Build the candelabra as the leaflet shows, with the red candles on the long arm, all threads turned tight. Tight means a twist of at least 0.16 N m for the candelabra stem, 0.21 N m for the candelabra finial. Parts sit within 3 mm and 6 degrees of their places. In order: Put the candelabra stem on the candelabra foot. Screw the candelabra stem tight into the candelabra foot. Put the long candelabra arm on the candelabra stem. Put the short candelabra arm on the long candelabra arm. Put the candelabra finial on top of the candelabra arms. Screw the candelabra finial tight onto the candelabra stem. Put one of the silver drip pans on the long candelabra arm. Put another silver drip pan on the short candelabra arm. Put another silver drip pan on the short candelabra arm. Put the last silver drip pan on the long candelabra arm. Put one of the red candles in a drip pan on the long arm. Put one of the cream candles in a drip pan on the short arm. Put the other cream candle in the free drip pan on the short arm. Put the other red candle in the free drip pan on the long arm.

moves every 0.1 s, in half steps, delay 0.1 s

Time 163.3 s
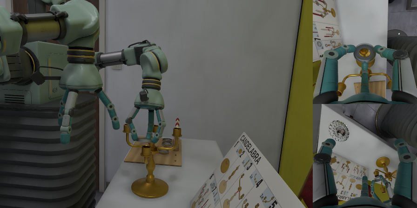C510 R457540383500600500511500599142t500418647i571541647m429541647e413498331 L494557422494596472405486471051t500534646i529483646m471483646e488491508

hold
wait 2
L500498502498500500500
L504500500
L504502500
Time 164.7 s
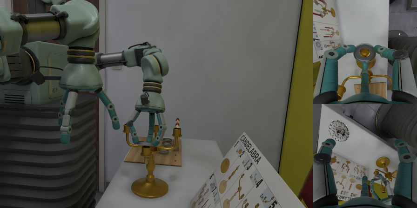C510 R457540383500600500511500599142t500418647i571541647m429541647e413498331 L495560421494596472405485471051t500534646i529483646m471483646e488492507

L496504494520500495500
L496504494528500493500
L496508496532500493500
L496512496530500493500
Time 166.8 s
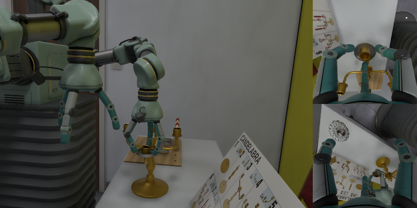C510 R457540383500600500511500599142t500418647i571541647m429541647e414498331 L494563420500600500405500469059t500538646i533481647m468481646e480487488

L503398534m495497500
L509410568500494500500i503498500
L516438601500490500500
L521474627500488500500
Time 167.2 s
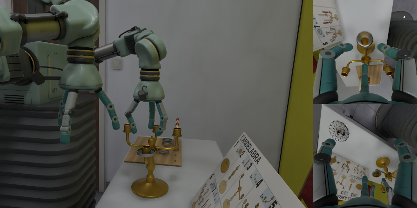C510 R457540383500600500511500599142t500418647i571541647m429541647e414498331 L496548428501600500406501467069t500543646i537479647m463479646e481477497

L524500639500486502500
L524514641500486502500
L522520639500486502500
L520520639500486500500
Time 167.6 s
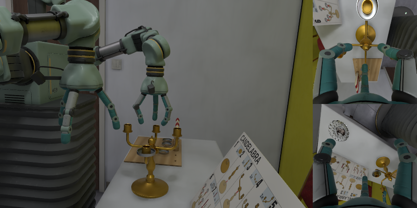C510 R457540383500600500511500599142t500418647i571541647m429541647e414498331 L500549451500600499409500460069t500543646i537479647m463479646e485475519

L520522639502486500500
L522520641502486500500
L524520641502486500500
L524520641500488500500
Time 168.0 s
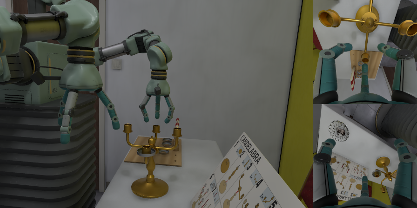C510 R457540383500600500511500599142t500418647i571541647m429541647e413498331 L504553473500600500412500452069t500543646i537479647m463479646e485476539

L524522639500488500500
L522522639500486502500
L522522639500486500500
L522520639500486500500
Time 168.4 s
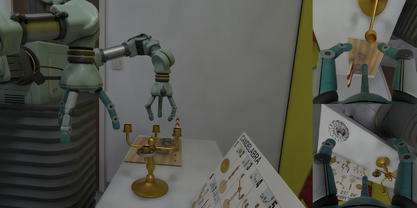C510 R457540383500600500511500599142t500418647i571541647m429541647e413499331 L508557496500600499416500446069t500543646i537479647m463479646e481479559

L522520639502486500500
L522524637502486500500
L522532633502488500500
L519548621500488500500
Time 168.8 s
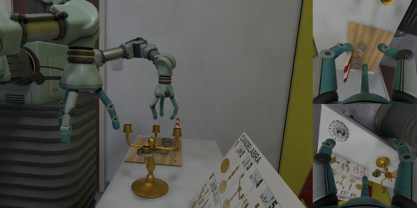C510 R457540383500600500511500599142t500418647i571541647m429541647e413499331 L512561518500600500420500440069t500543646i537479647m463479646e473482575

L519564605500490500500
L513582581
L509594560502494500500
L504602536
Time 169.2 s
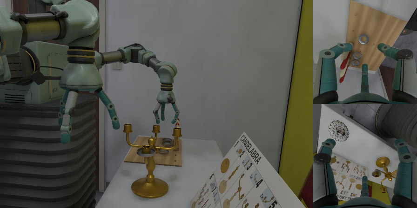C510 R457539383500600500511500599142t500418647i571541647m429541647e413499331 L514574533500600500423500436069t500543646i537479647m463479646e470490583

L501604518
L498602506e517552487
L498594502
L498574502
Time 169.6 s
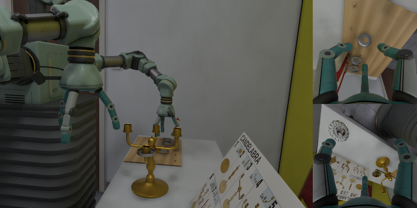C510 R457540383500600500511500599142t500418647i571541647m429541647e413499331 L515591536500600500424500435069t500543646i537479647m463479646e472499582

L498552500
L498528500
L496512500
hold
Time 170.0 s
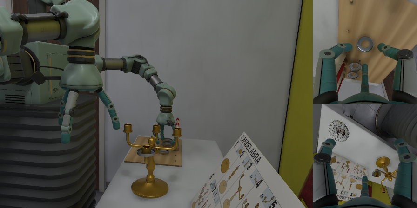C510 R457539383500600500511500599142t500418647i571541647m429541647e413499331 L515598536500600500424500435069t500543646i537479647m463479646e474503581

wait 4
L500498500
L500498498
hold
hold
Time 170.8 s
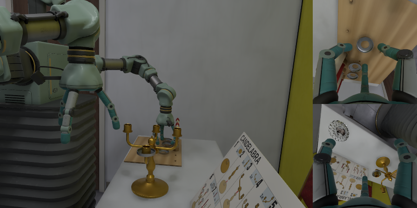C510 R457540383500600500511500599142t500418647i571541647m429541647e413499331 L515598536500600500424500435069t500543646i537479647m463479646e474503580

hold
L498518500
L496540500
L496556500
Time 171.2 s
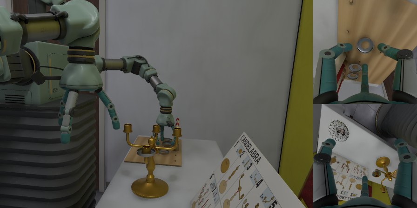C510 R457539383500600500511500599142t500418647i571541647m429541647e413499331 L515601535500600500424500435069t500543646i537479647m463479646e474505580

L496556500
L498546500
L498534500
hold
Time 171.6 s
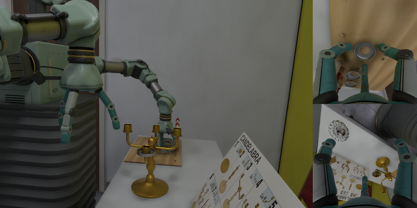C510 R457540383500600500511500599142t500418647i571541647m429541647e413499331 L515609535500600500424500435069t500543646i537479647m463479646e475510578

hold
L498500502
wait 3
Lt500496500i496502500m503502500
Lt500495500m504502500
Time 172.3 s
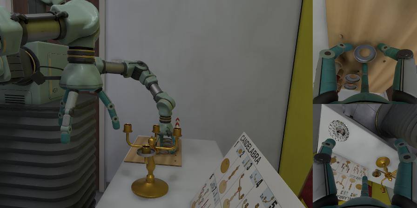C510 R457540383500600500511500599142t500418647i571541647m429541647e413499331 L515611535500600500424500435068t500542646i536479647m463479646e475511578

Lt500495500i496503500m504502500
Lt500495500i496503500m504502500
Lt500495500i496503500m504503500
L498498500t500495500i495502500m504503500
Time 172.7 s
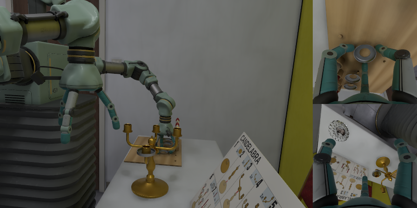C510 R457540383500600500511500599142t500418647i571541647m429541647e413499331 L515611535500600500424500435058t500536646i532482647m468481647e475511578

Lt500498500i499500500m504503500
Lt500498499i496502499m503502499
Lt500494498i492505497m508504497
Lt500491497i488507496m511506496
hold
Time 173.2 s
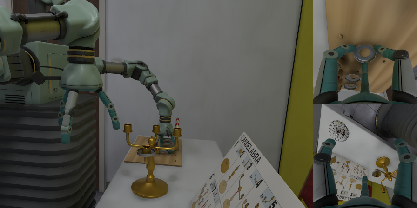C510 R457540383500600500511500599142t500418647i571541647m429541647e413499331 L515611535500600500424500435053t500534646i530483646m470483646e475511578

hold
L498472500
L498444500
L498408500
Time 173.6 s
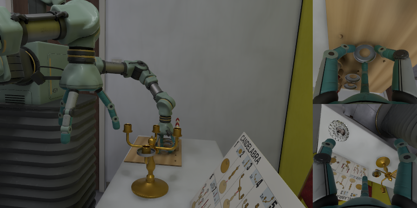C510 R457540383500600500511500599142t500418647i571541647m429541647e413499331 L515609535500600500424500435052t500534646i530483646m470482646e475511578

L498386496
L499370484498500500500
L501366468496500500500
L502374444494500500500
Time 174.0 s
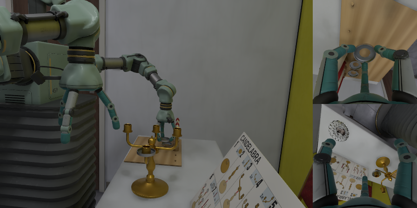C510 R457539383500600500511500599142t500418647i571541647m429541647e413499331 L515588533500600499424500435052t500534646i530483646m470482646e472498581

L503386422492500498500
L504402402490500498500
L505416388490500498500
L505428380488500499500
